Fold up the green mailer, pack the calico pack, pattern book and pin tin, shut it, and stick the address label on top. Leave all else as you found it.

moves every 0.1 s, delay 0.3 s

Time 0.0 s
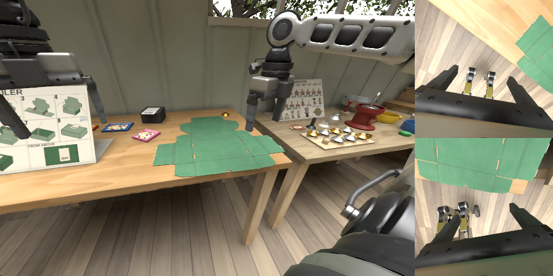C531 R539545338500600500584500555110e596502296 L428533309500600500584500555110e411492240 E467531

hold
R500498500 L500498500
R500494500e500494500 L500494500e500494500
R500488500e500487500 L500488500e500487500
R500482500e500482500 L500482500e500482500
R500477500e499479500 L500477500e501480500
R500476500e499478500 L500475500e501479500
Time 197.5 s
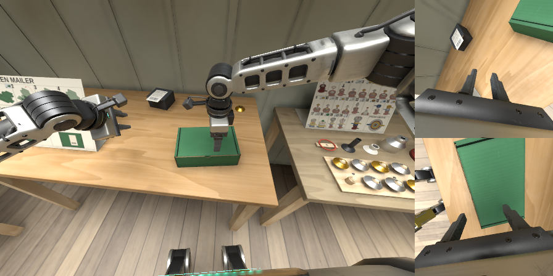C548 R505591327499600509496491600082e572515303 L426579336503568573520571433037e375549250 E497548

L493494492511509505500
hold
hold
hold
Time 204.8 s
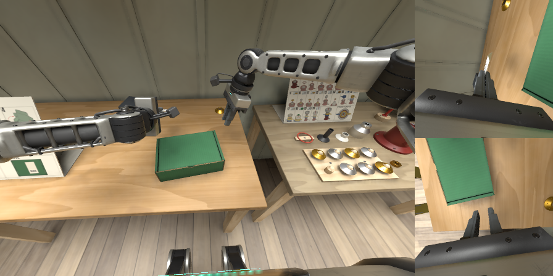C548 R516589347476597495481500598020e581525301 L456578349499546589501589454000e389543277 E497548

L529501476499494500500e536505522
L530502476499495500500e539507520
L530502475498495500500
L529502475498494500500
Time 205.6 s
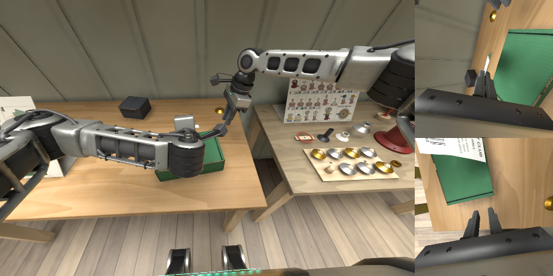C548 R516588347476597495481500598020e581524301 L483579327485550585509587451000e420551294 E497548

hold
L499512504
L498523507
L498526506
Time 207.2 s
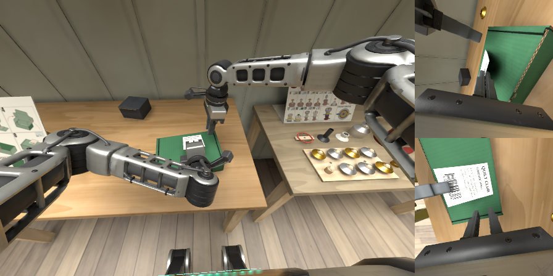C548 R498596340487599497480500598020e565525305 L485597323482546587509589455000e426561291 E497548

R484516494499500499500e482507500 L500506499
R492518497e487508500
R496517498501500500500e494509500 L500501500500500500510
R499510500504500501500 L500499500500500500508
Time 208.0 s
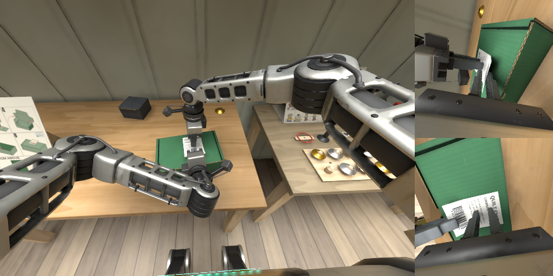C548 R483607335492600497480501598020e549530307 L485603322482542589508591459006e427564290 E497548

L500497494
L501496491
L503496490500501500500e502507497
L509496490499502499500e496534477
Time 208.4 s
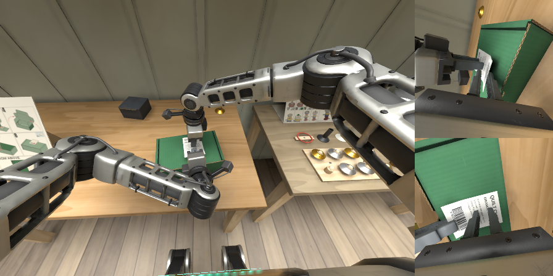C548 R483606336490599508481490598020e552528307 L486603321482542589508591459013e428565290 E497548

R499506499499500500496 L500495491500500499500e488556454
R499500499 L478492489501498501500e475546451
R499493499498500500496 L462489487500499501503e465525458
R500487496498500501500 L455487489498499499500e458512461
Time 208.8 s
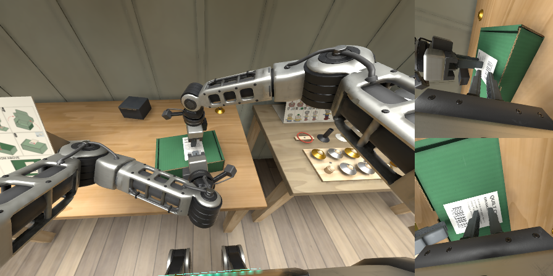C548 R483606335490599509481490598020e552528307 L488601316484543589509590458013e427571286 E497548

R502486492498500500500 L451488493495498497506e455504462
R504492484498500500500 L449491502487496493500e456491472
R505498476498500500500 L449494508479494489508
R506500473498500499500e509492499 L450494510475494487500
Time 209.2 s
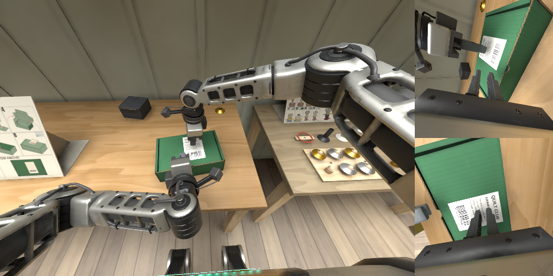C548 R483604334490599506481492598012e553526306 L475596311482545588510589456016e414585266 E497548

R506502475498500499500e508494499 L452492509476493487505
R503507483e503501500 L462488508480493489500
R501512494e501504500 L473487507484493491505
R501514499 L478487507486492492500
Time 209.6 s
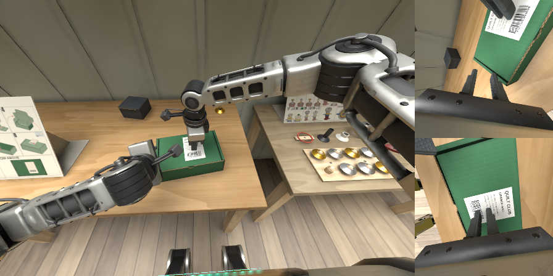C548 R485601325491600503481495598012e556523306 L452593313485570570525571435030e395577257 E497548

R500514500 L480487506487492493500e492481508
R500509500 L488491504492495496500e493483506
hold
hold
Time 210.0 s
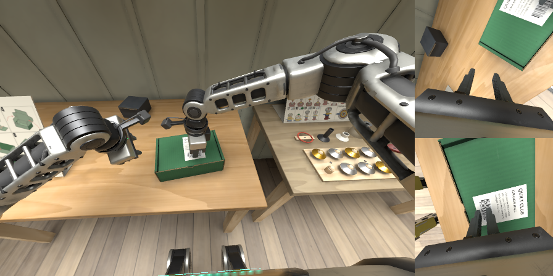C548 R486606321491600502481496598012e557524306 L439587317490587548543547423040e387569257 E497548

hold
hold
R502485500500500500506 L492493502495496497507e496490504
R507467501500500500515 L484485503490492495512e493481507
R519460503501503502500 L485483501490491495500e492479506
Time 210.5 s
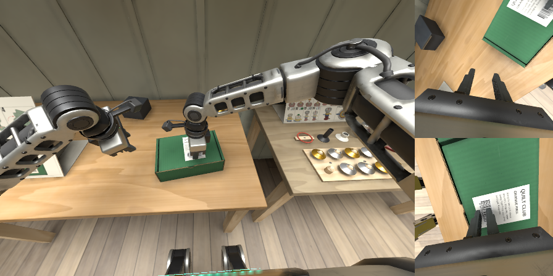C548 R486607321491600502481496598012e557525307 L436585318491591542548540422040e385565259 E497548

R533464504501507502511 L489487499492493496500e493481504
R544470506502511503500 L493491498495495497500e494486501
R550474506502512504511 L495494497496496498505e495490500
R553476506502512504500 L497495497497497498500e497491500
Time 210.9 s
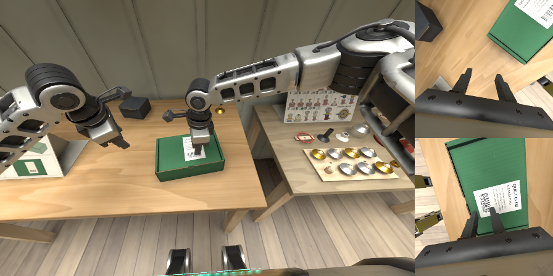C548 R490596321490599503483496598027e563519305 L431580318493595531557529423052e383558261 E497548

R554476507502513503511 L497495497497497499503e497491500
R554476508503513503500 L496495497497497499500e497491500
R550478507502512503500 L497495497498497499500e497493500
R531486504501507502500 L498497498499498499500e499496500
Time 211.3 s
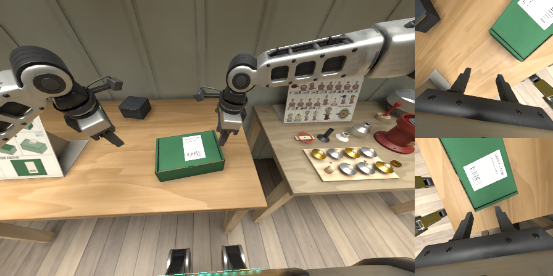C548 R511584324485599508500492600049e586512297 L428577317495597524563522425057e381553261 E497548

Le500498500
hold
R499501500
hold
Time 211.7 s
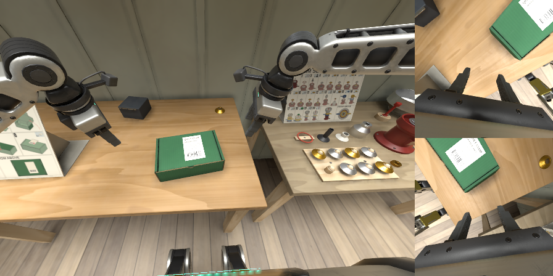C548 R531575326482597514517489598060e603511284 L427575316496598521566518427060e380550261 E497548

hold
hold
hold
hold
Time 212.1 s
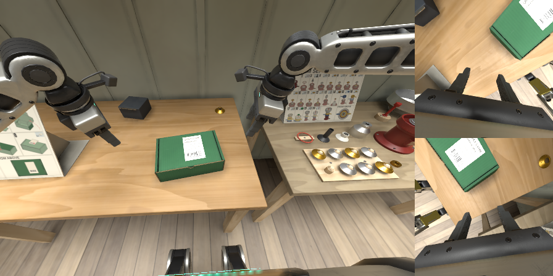C548 R531575326483597514517489598060e603511284 L427575316496598521566518427060e380550261 E497548

hold
hold
hold
hold
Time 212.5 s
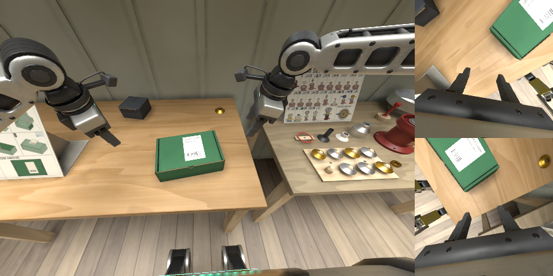C548 R531575326483598514517489598060e603511284 L427575316496598521566518427060e380550261 E497548

hold
hold
hold
hold
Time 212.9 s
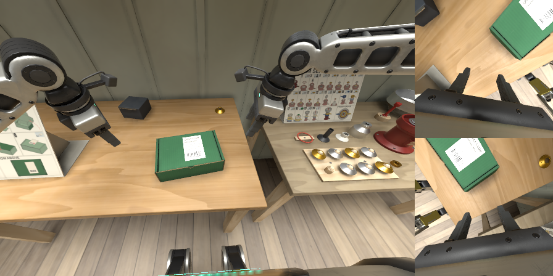C548 R531575326483598514517489598060e603511284 L427575316496598521566518427060e380550261 E497548

done
